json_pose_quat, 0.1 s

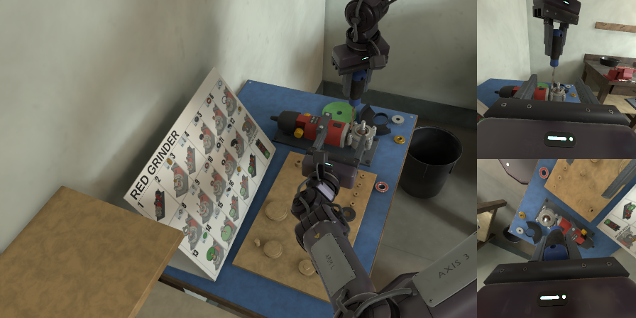R 422 -176 232, 3 -4 -100, 77 64 -1, 33. L 412 -54 192, 0 -100 1, -100 0 0, 75. Base. Camera 269 607 898, 36 -55 -75, -90 -43 -12
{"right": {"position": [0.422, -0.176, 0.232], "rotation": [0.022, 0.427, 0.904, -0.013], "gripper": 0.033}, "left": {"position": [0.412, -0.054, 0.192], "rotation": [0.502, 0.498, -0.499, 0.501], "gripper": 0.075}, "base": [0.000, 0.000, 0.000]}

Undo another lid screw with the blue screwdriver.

{"right": {"position": [0.422, -0.177, 0.234], "rotation": [0.018, 0.633, 0.774, -0.018], "gripper": 0.000}}
